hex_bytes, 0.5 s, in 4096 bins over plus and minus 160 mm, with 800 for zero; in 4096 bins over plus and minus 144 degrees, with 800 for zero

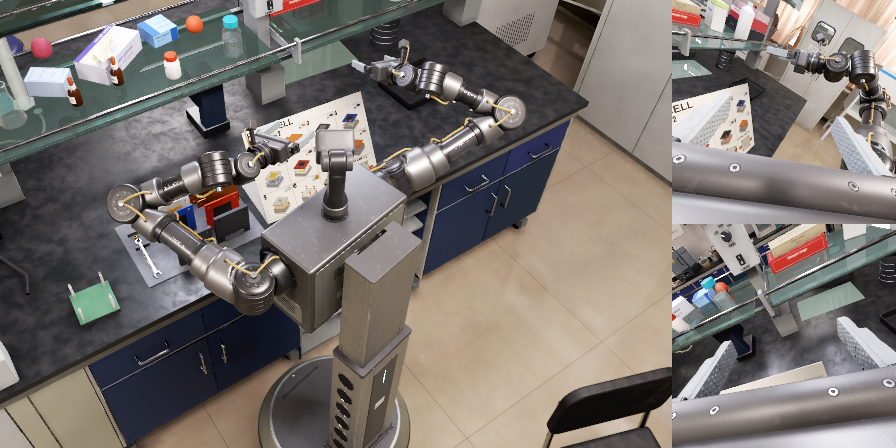R 153 1251 1753, -52 29 80, 85 18 49, 110. L -75 1219 1388, 58 7 81, 80 -23 -55, 110. Base. Camera 1710, 3 76 65, 100 -3 0

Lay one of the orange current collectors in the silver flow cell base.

7FB8137FB800800800000809808804800800800000800800813
